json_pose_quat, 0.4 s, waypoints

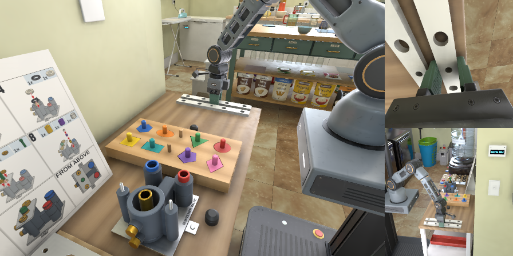R 492 -197 15, 0 0 -100, 0 -100 0, 30. Base. Camera 302 573 380, 30 -79 -54, -93 -36 2
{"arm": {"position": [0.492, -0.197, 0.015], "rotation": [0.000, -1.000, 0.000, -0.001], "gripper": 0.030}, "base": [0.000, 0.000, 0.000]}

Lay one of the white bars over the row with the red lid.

{"arm": {"position": [0.492, -0.196, 0.025], "gripper": 0.000}}
